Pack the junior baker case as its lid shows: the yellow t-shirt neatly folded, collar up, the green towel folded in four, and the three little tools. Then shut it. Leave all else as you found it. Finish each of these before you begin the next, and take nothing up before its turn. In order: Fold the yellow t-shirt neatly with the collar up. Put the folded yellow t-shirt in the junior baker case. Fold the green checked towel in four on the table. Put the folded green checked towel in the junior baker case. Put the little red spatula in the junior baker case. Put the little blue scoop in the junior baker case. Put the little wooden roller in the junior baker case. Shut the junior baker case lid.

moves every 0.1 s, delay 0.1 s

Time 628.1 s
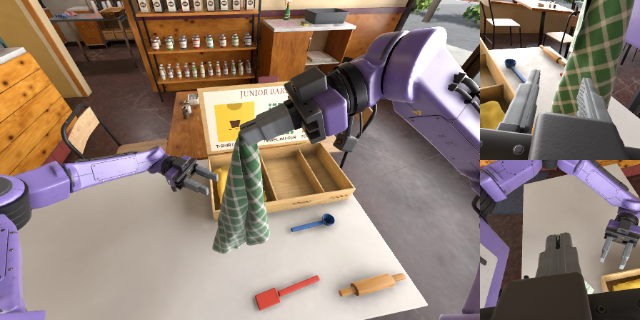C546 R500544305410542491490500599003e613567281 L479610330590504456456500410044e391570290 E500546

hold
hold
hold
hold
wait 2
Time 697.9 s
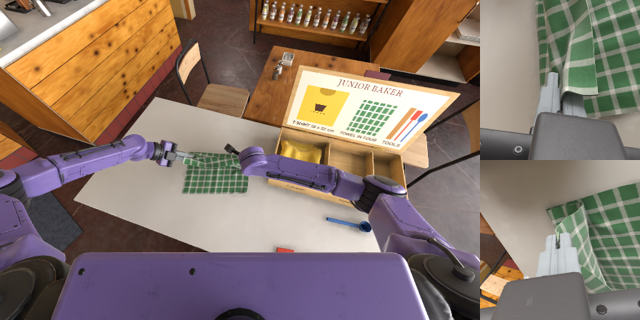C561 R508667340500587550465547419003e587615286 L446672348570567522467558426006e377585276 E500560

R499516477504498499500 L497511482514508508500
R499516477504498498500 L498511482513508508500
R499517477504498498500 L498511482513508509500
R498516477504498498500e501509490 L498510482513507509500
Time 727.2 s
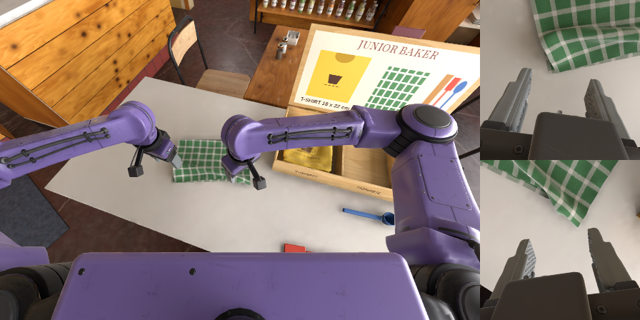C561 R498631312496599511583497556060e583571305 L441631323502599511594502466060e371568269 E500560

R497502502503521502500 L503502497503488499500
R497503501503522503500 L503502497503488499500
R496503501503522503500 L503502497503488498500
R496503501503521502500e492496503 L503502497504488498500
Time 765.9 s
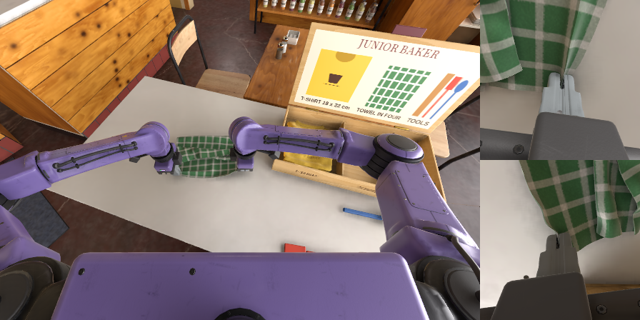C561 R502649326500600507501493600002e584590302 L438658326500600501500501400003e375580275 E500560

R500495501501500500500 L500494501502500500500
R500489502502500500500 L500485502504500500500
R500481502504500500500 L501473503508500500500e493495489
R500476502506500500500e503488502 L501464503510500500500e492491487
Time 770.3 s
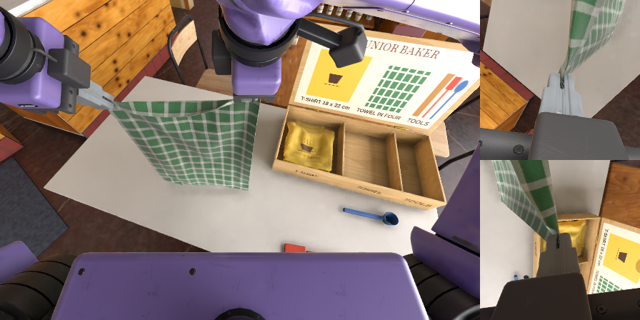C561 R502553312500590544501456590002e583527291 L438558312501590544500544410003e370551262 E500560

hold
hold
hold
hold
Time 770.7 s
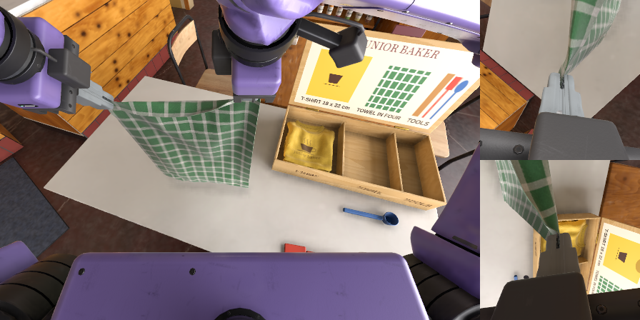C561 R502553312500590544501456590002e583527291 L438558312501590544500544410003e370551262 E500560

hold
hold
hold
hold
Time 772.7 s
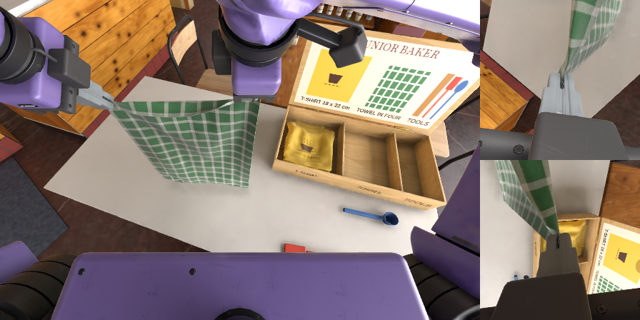C561 R502553312500590544501456590002e583527291 L438558312501590544500544410003e370551262 E500560

hold
hold
R500504503 L500504503
R500508507 L500508507
R501514512 L500514512
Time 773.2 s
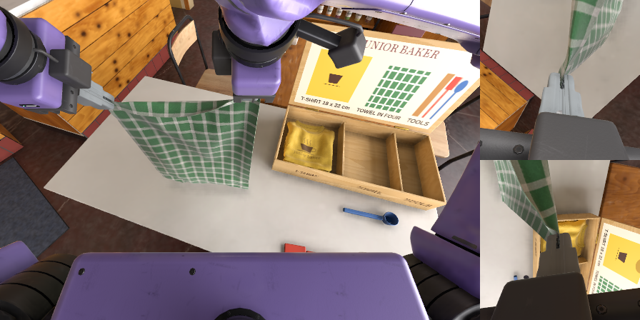C561 R502555313500590544501456590002e583528291 L438559313501590544500544410003e370551262 E500560

R501518517 L500518517
R500522520 L500522520
R500524522e500522514 L500524522
R500525522e501524514 L500525523
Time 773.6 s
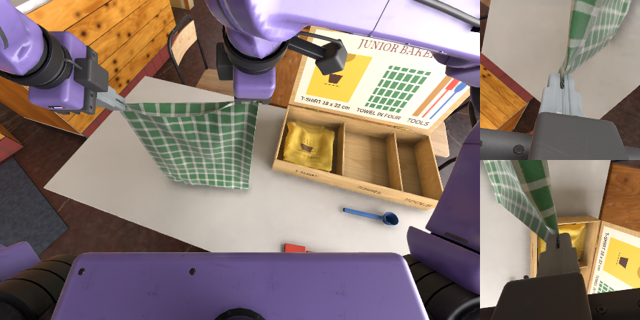C561 R502562320500590543501457590002e584534295 L438567320500590544500544410003e370554264 E500560

R500525522e500525514 L500524523
R500524523e499524512 L501524523
R500524523500500500500e499524511 L500524523500500500500
R500524523e499522509 L500524523
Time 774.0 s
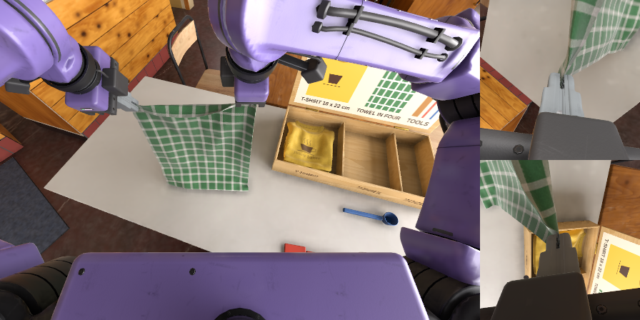C561 R502571328500590543501457590002e583543300 L439576328500590543500543410003e371558266 E500560

R500524523e499524509 L500524523
R501524523 L500524523
R501524523500500500500 L500524523500500500500
R501524523 L500524523
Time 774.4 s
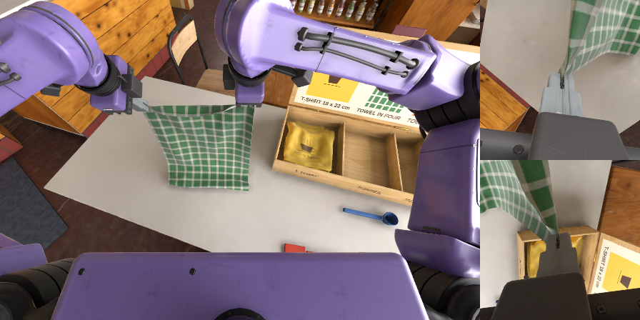C561 R503580336500590543501457590002e583551303 L439585336500590543500543410003e372561269 E500560

R500524523 L500523523
R500524524500500500500e497525506 L501524523500500500500
R500523524e495526506 L500523524
R500523524 L500523524
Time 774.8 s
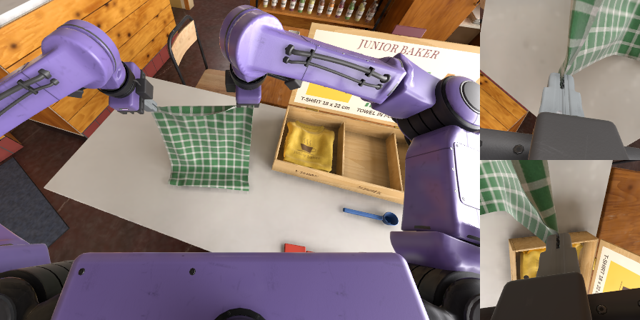C561 R503588345500591542501458591002e582560305 L439593345500591542500542409003e373564273 E500560

R500523523 L500524524500500500500e506513512
R500524523500500500500 L500523524
R500523523 L501523524
R501523524 L500523524
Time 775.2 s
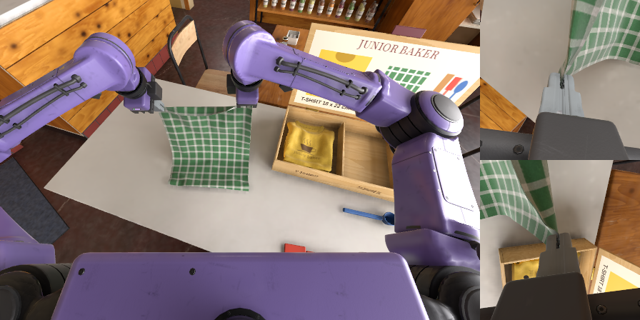C561 R503597353501591542501458591002e580567306 L439602354500591542500542409003e376568277 E500560

R500523524e494520501 L500523524500500500500
R500523524 L500523524
R500523524500500500500 L501523524
R500522525 L500522525500500500500
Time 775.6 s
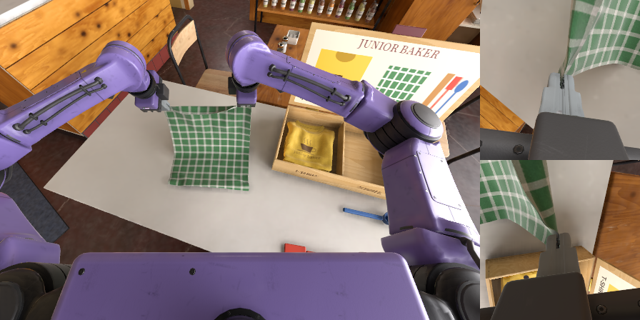C561 R503605362501591541501459591002e578573307 L439610362500591541500541409003e379570282 E500560

R500522524 L500522525
R500521523500500501500e490516501 L500521524
R500520521 L501519522
R500516517 L500516518
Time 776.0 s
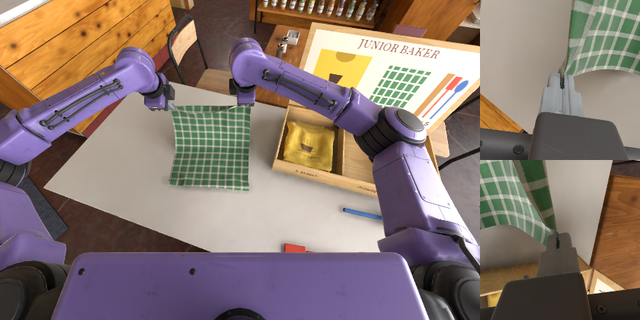C561 R503613371500591540501460591002e574578307 L439618371500591541500541409003e383573286 E500560

R500511513 L501512513
R500506508 L500506507
L501502503500500500500
hold
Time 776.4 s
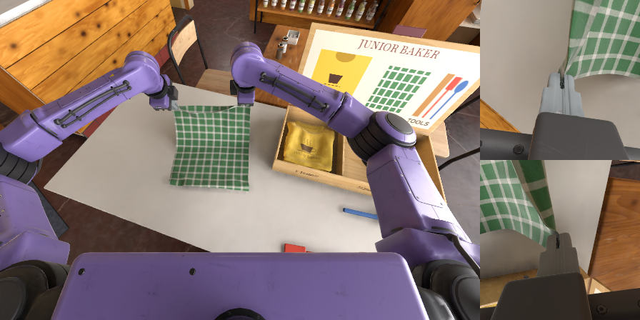C561 R503616374500591541501459591002e573579307 L439621375500591541500541409003e385574288 E500560

L500500500
hold
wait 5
R500499503 L500499503501500500500e502504502
R500499507502500500500 L500499508502500500500
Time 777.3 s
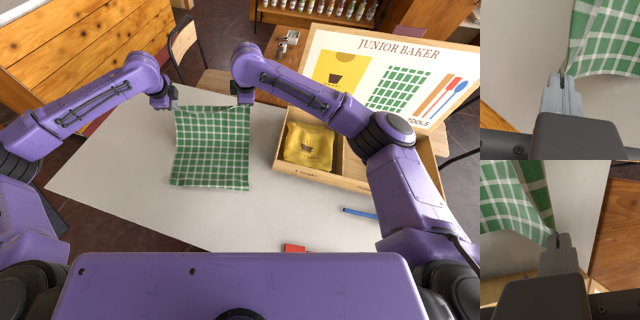C561 R503616374500591541501459591002e573579307 L439621375500591541500541409003e385575288 E500560

R500500513504500500500 L500500513504500500500
R500500517505500500500 L500500517505500500500
R500500520506500500500 L501500520506500500500
R500499521506500500500 L500499521506500500500
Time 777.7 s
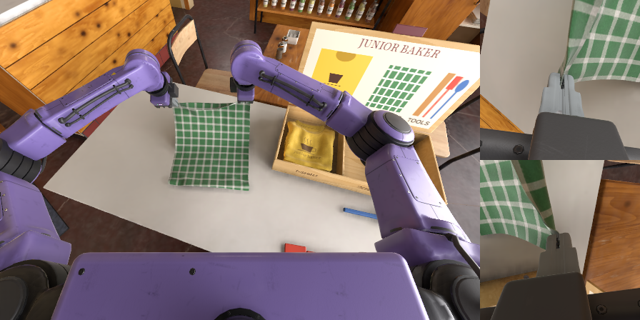C561 R503616379500590545501456590002e571578308 L439621379500589545500545411003e386575290 E500560

R500500521506500500500e493503500 L500499521506500500500
R500499520506500500500 L500499519506500500500e507504506
R500500516505500500500 L500500516505500500500e506504505
R500500512504500500500 L500500512504500500500e504505503
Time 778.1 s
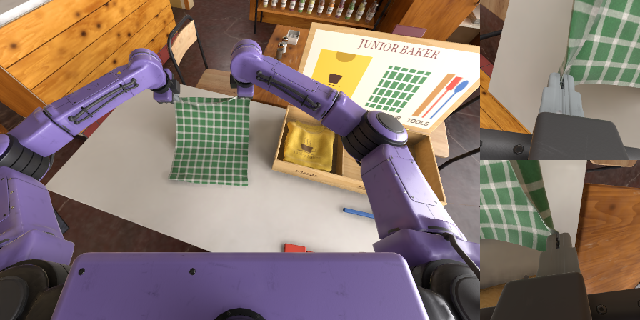C561 R503616386500586550501450586002e568580308 L439621387500586551500551414003e389577292 E500560

R500499507 L500500507
L500499503
R501499500501500500500
hold
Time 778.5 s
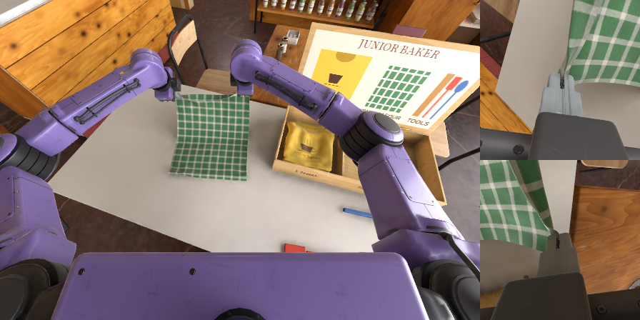C561 R503616389500585553501447585002e568580308 L439621389500585553500553415003e390577292 E500560

hold
R500500500
hold
hold
hold
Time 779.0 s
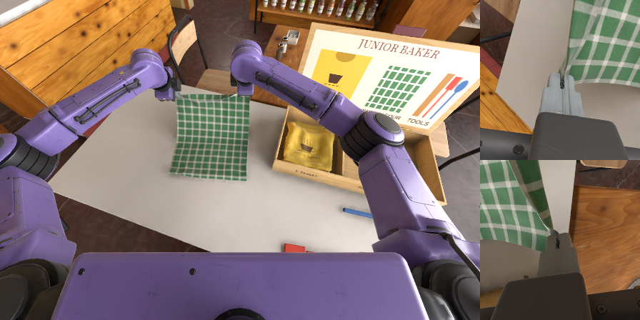C561 R503616389500585553501447585002e568580308 L439621389500585553500553415003e390577292 E500560

R500500495499500500500 L500500494499500500500
R500500488497500500500 L500500488497500500500
R500501480495500500500 L500501480495500500500
R500501474494500500500 L500501474494500500500
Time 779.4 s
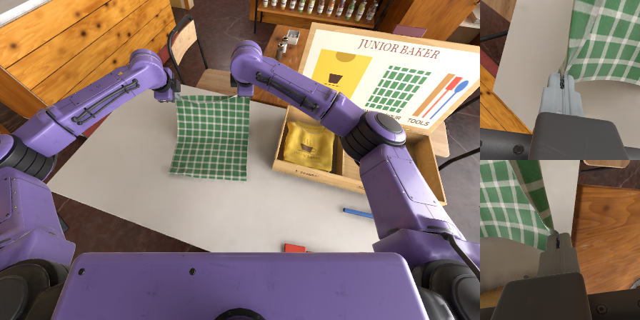C561 R503616385500586551501449586002e569579308 L439621386500586551500551414003e388576291 E500560

R501503471492500500500e509503498 L500503470492500500500
R500504469491500500500 L500504468491500500500e491500491
R500506468491500500500 L500506469491500500500
R500508467491500500500 L500507470491500500500
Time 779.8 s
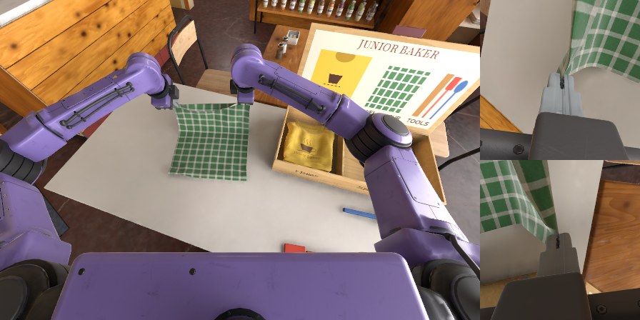C561 R503618375500591542501458591002e573581307 L439623375500591542500542409003e384576288 E500560

R500511467490500500500 L500510471491500500500
R500514468490500500500e507504498 L501511471490500500500
R500516469490500500500e505507498 L501513472490500500500
R500517469490500500500e505507498 L500513473490500500500
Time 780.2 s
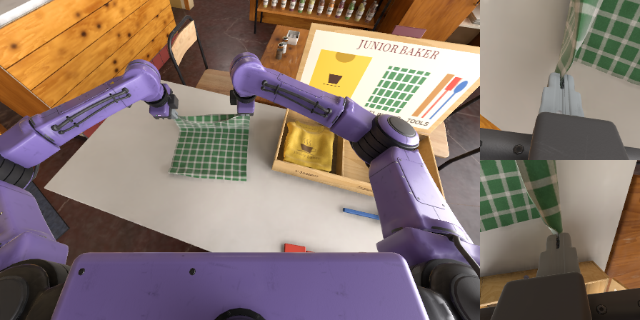C561 R503622363500595532501468595002e576582306 L439626365500595532500532405003e382576285 E500560

R500516470490500499500e505504498 L500514474491500500500
R500516470491500500500e505505498 L500514474491500500500
R500515472491500500500e505504498 L500513476491500500500
R500515474492500500500e504505498 L500512478492500500500
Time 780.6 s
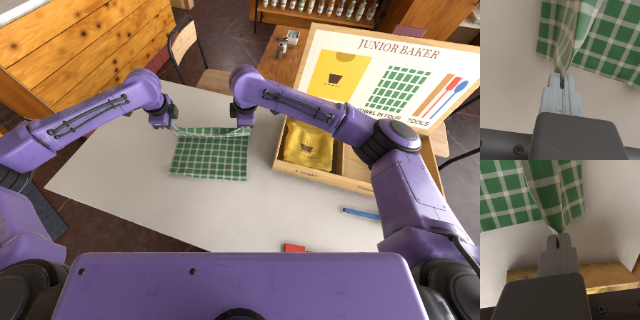C561 R503628353500598521501479598002e578583305 L439631355500598521500521402003e380576283 E500560

R500512479493500500500e503505498 L500510482493500500500
R500510484495500500500 L500507486495500500500
R500505490 L500504492497500500500
hold
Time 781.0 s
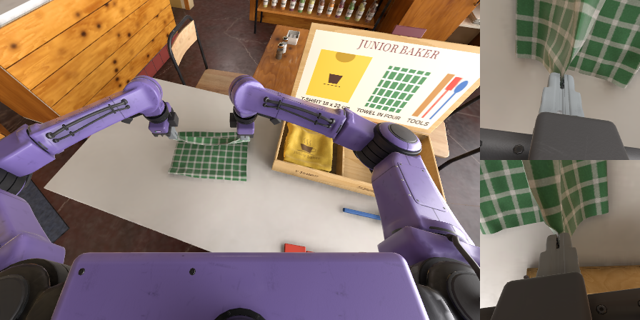C561 R502632346500599515501485599002e579585305 L439634350500599515500515401003e380576282 E500560

R500501499499500500500 L500500499499500500500
hold
R500500500
hold
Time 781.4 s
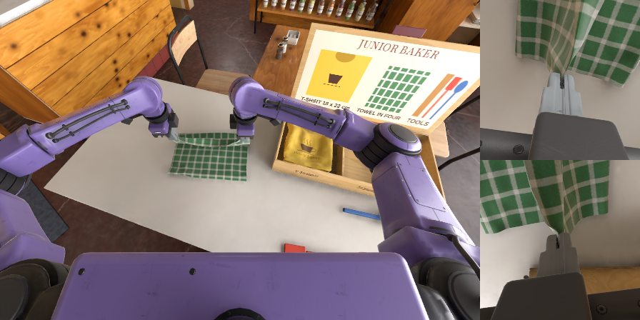C561 R502632346500599514501486599002e579585305 L439634350500599514500514401003e380576282 E500560

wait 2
R500493498501500500500 L501494497501500500500
R500486497502500500500 L500488494502500500500
R500476494504500500500 L500479490504500500500
R500469492505500500500e506484501 L500473487505500500500
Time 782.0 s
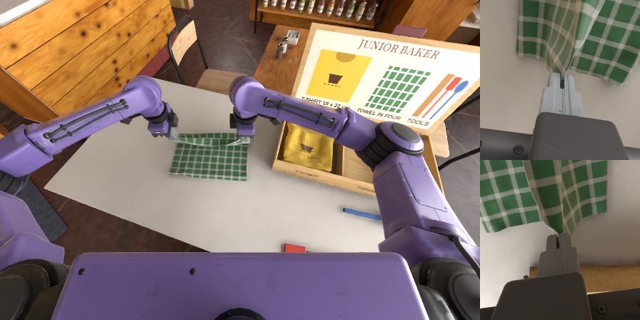C561 R502629345500599516501484599002e580582305 L439632348500599516500516401003e378575280 E500560

R500463490506500500500e506481501 L500468484506500500500
R500461488506500500500e505479501 L500465483506500500500
R500459488506500499500e504476501 L500463482506500500500
R500459487506500499500 L500463482506500500500
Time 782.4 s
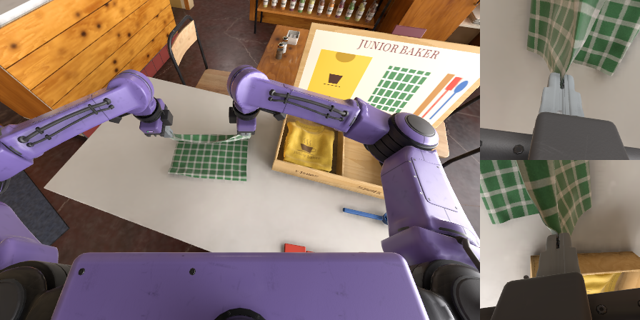C561 R502616342500597523501477597002e582575305 L439620343500597523500523403003e374571275 E500560

R500459486505500500500 L500462482505500500500e492491486
R500461485504500500500 L500462482504500500500
R501461484503500500500 L500462482503500500500
R500461483503500500500e501470497 L500461482503500501500
